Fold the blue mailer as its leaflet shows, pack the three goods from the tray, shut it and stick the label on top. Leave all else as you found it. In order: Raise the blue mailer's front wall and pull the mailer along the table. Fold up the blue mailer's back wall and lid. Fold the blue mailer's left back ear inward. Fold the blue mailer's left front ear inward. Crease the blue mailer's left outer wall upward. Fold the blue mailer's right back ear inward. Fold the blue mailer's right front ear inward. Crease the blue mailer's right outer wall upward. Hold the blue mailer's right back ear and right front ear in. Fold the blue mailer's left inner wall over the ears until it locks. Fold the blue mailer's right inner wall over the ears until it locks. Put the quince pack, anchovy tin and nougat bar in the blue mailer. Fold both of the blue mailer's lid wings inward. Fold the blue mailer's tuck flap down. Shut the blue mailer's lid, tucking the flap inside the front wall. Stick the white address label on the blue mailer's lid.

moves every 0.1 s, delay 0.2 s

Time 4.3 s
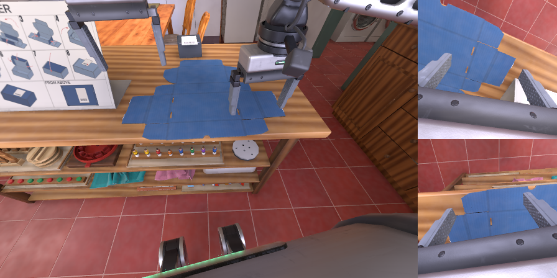C551 R529560320500600500402500480110e598516304 L461541332500600500402500480110e411497282 E488551

hold
E510496
E534485
E567469
E598455
E620445
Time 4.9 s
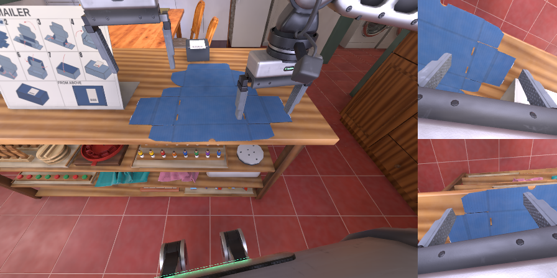C548 R539561316500600500400500492110e606517292 L473542336500600500400500492110e418498291 E495548

E625443
E615448
E588460
E553476
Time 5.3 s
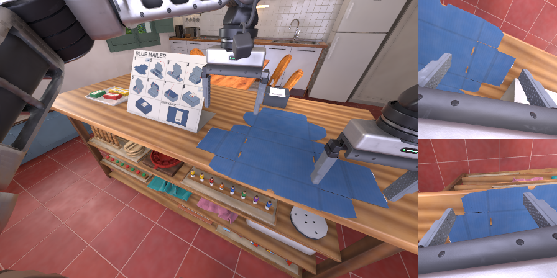C534 R575566284500600500409500542110e622521230 L527546334500600500409500542110e457503322 E524535

hold
hold
hold
hold
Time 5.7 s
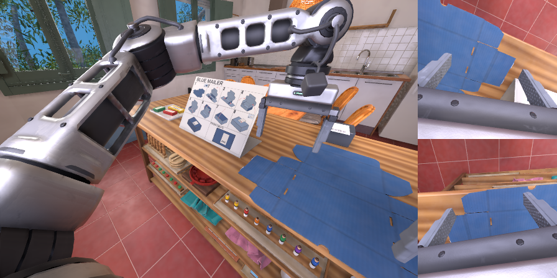C530 R583567269500600500418500557110e620523208 L546548327500600500418500557110e474504328 E535530

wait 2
R500501500 L500501500
R500506500e500506500 L500506500e500506500
R500514500e500514500 L500514500e500514500
R500519500e500519500 L500519500e500520500
R500519500e500520500 L500519500e500520500
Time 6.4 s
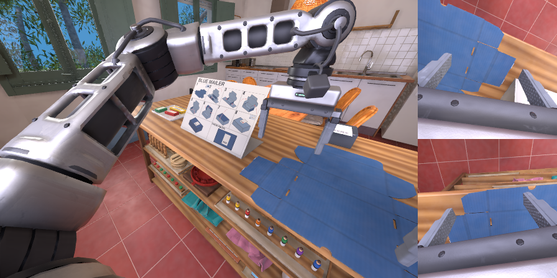C529 R583568269500600500418500558110e620524207 L546548327500600500418500557110e475505328 E535530

R500514500e500515500 L500514500e500514499
Le500506499
hold
hold
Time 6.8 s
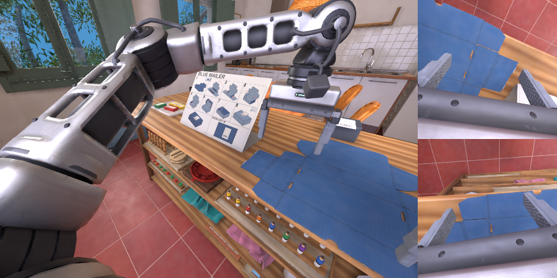C530 R583567269500600500418500558110e619523207 L546548327500600500418500557110e474504328 E535530

hold
hold
B499500497
B497500489
B494500477
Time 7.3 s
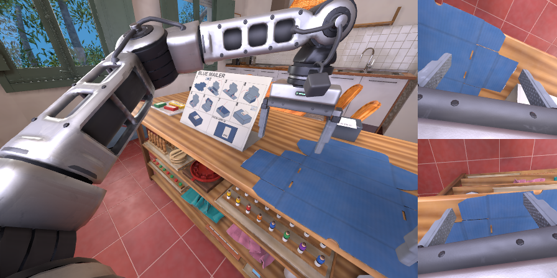C529 R583567269500600500418500558110e619522207 L546547327500600500418500557110e475504328 E535530

B491500465
R500500499 L501500499 B488501455
B485501446
R500500499 B483501438
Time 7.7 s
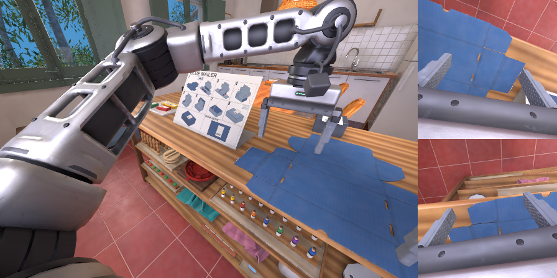C530 R583567269500600500418500558110e619522204 L546548327500600500418500557110e476504328 E535530

R501500499 B482501431
B481501426
L500500500 B480501423
B480502422
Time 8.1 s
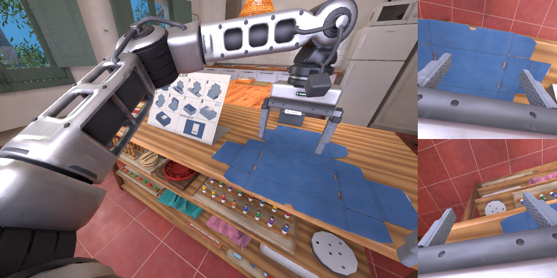C529 R584567269500600500418500558110e618523202 L546548326500600500418500557110e477504327 E535530

B480502423
L500500500 B480501425
B481501429
B483501435
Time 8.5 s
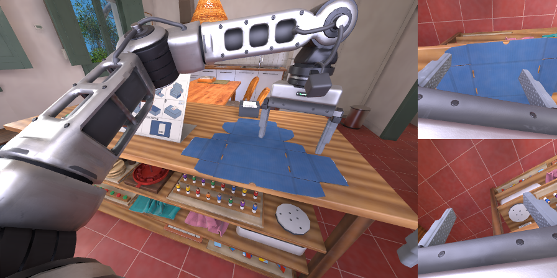C530 R584567269500600500418500558110e619523202 L546548326500600500418500557110e477504327 E535530

B485501442
B487501450
B489500460
L499500501 B492500471
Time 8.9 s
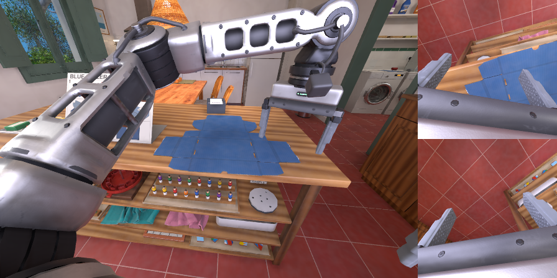C529 R584567269500600500418500558110e619523204 L546548326500600500418500557110e476504328 E535530

R500500501 B496500483
R499500502 L498500501
B509500500
L500500501 B522500500
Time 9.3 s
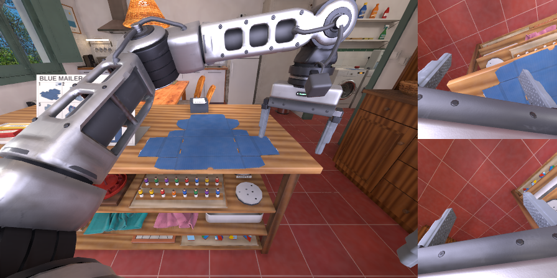C529 R584567269500600500418500558110e620523208 L546547327500600500418500558110e475504328 E535530

B536500499
B548500499
B556500500
B559500500
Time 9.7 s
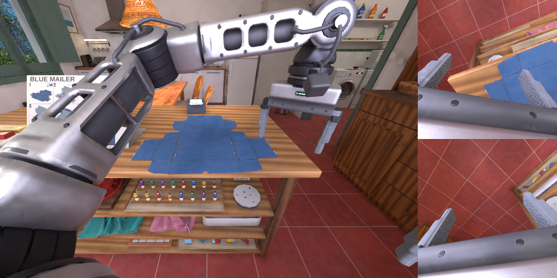C529 R583567269500600500418500558110e621522210 L546547327500600500418500557110e476504331 E535530

B559500500
B555500499
B547500499
B535500500
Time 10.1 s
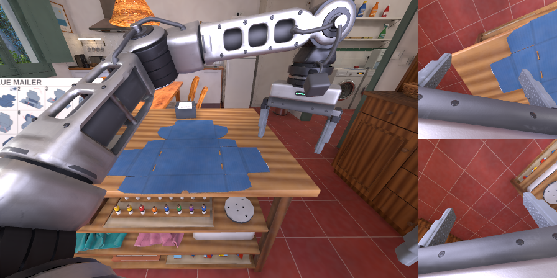C529 R583567269500600500418500558110e621522210 L546547327500600500418500557110e476504330 E535530

B521500500
B508500501
B499500509
B496500524
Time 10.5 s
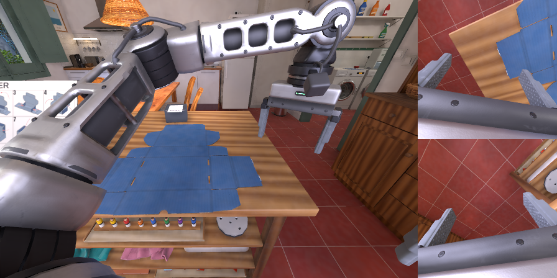C530 R583567269500600500418500558110e619522207 L546548327500600500418500557110e474504328 E535530

L499500500 B495500540
B495500553
R499500501 L499500501 B494499563
B493499569
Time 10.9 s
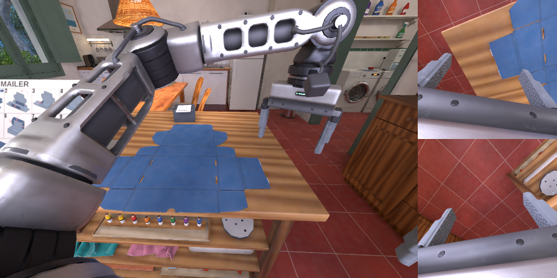C529 R583567269500600500418500558110e620522210 L546548327500600500418500557110e472504327 E535530

L499500500 B493500570
B493500567
B494499560
B495499550
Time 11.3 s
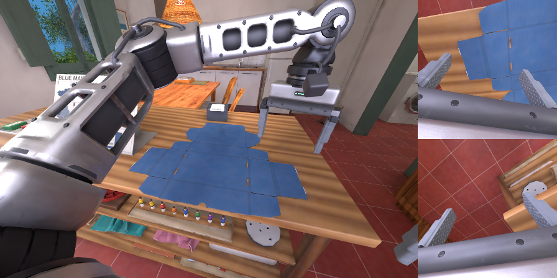C529 R583567269500600500418500558110e620522211 L545548327500600500418500557110e471504327 E535530

B496500537
L501500500 B498500522
R501500499
L502500499
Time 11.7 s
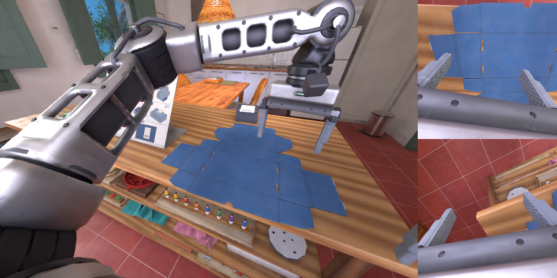C529 R583567269500600500418500558110e620522208 L545547327500600500418500557110e474504328 E535530

hold
hold
hold
hold
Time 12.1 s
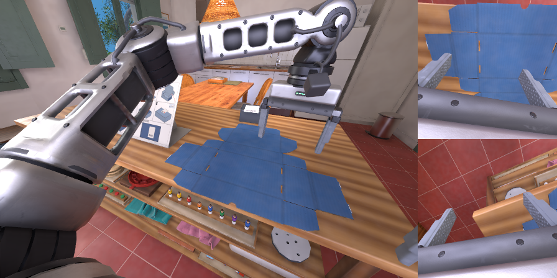C529 R583567269500600500418500558110e619523208 L546547327500600500418500557110e475504328 E535530

E495501
E474506
E442513
E411520
E393524
E395524
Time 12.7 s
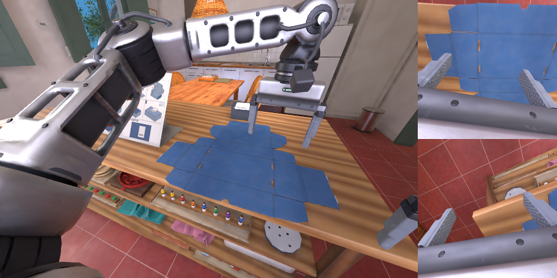C531 R577567281500600500411500546110e621522225 L532547332500600500411500545110e461503323 E527532

E417519
E450511
hold
hold
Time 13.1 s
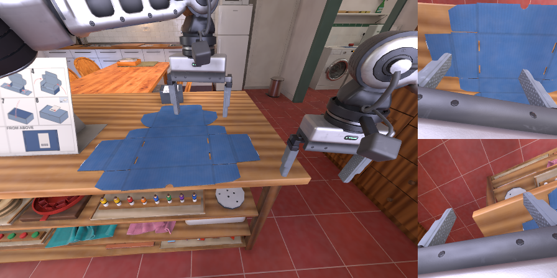C537 R550565308500600500400500505110e613520275 L488545337500600500400500505110e426502300 E503537

hold
hold
hold
hold
R476497497504509505460 L488507491500487500488
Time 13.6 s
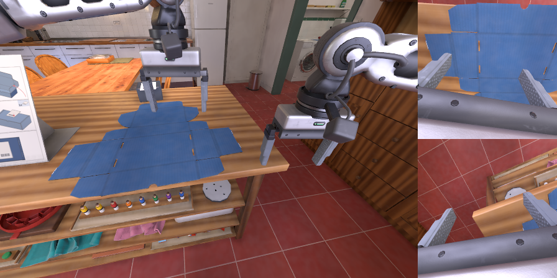C537 R546565311500600500400500501110e611520281 L482545336500600500400500500110e423501296 E500538

R452495494508518510460 L475513483500474500500
R441494493510522512460 L470516480500470499500
R443496494511524513460e475486518 L474516481500470500500
R445498495511525514461e472484518 L477516483500469500500
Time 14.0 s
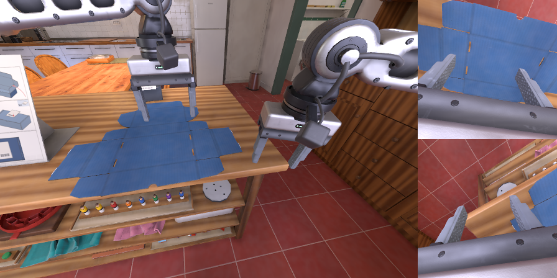C537 R530563309490599511403488521065e605517286 L474549330501600500404501470098e413502293 E500538

R445499495511526515500 L479516484501469500500
R448501495512527516500 L481516486500470500500
R453503496512527516500 L483517487500470500500e483501486
R457505497512526515500 L485517489500469500500
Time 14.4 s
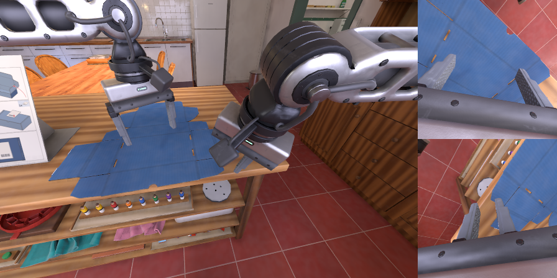C537 R506563307478591534423462551026e590511295 L465557323500600501428501431098e402504286 E500538

R461506497512527515500 L487517490500469500500
R466509498512527515500 L489517491500469499500
R470511498512526515500 L492517492500470499500
R472517497510523514500 L494517494500470500500e496500496
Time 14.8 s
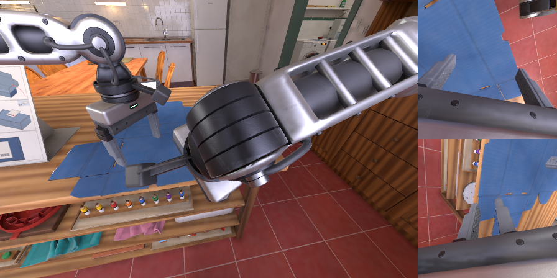C537 R489565306478578559458438566026e566507301 L459564319500600501467502406098e396505282 E500538

R475520497508518511500 L496518496501470500500
R485514498504510506500 L499522497501473500500
L501525498500479500500
L503516499500488500500
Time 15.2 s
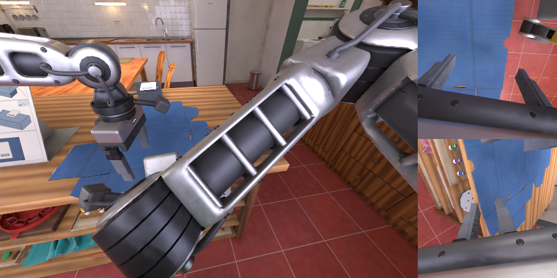C537 R479572305485567573486426565026e544511303 L457573317500600502510502400098e395506281 E500538

R501500499500500500500 L501505499500496500500
R500500499
L500500500
hold
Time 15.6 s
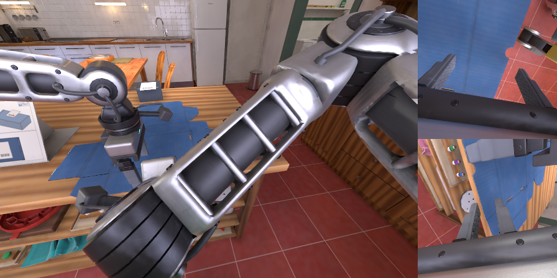C537 R479572304485567573486426565026e544512303 L457577316499600502520502402098e395507282 E500538

hold
R499507506 L499513502
R497515511 L498525503
R496518514 L499525502
R497515512 L500517500
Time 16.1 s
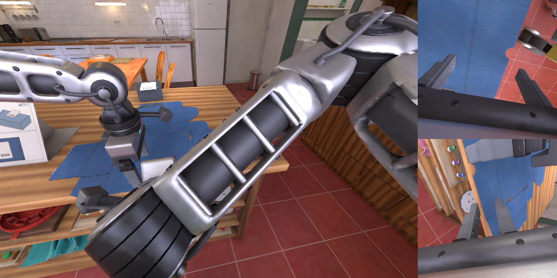C537 R479575306485567573486426565026e543513303 L457581317499600502520502402098e395510284 E500538

R499509507 L500509500
hold
hold
L500507499497500499480
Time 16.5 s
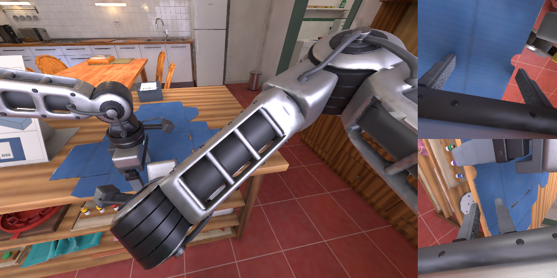C537 R478580310485567573486425565026e543516304 L457585318499600504520504402098e395511285 E500538

hold
hold
L499508499
hold
